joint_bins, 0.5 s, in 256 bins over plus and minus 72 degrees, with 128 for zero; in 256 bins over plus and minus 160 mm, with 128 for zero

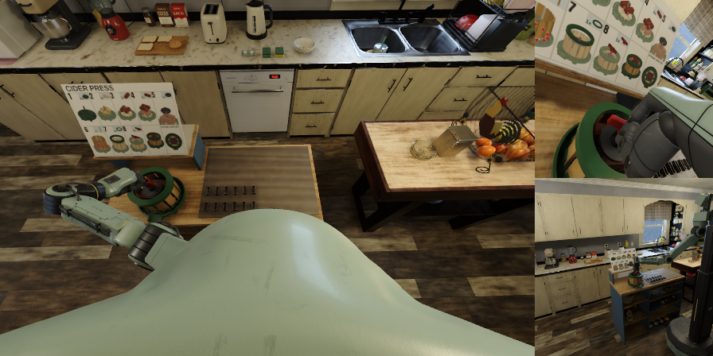R joints -69 42 53 -45 -97 93, 461 555 1005, 15 -3 -99, 87 -47 14, 0, tips 28 53 97, 23 58 149, 8 52 90, -14 48 80. Torso joints 780. Base. Camera 97 2 1743, 50 1 -87, 3 -100 0

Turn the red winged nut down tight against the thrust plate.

137 131 122 128 137 124 0 128 128 128 128 128 128 128 128 128 128 128 128 128 128 128 128
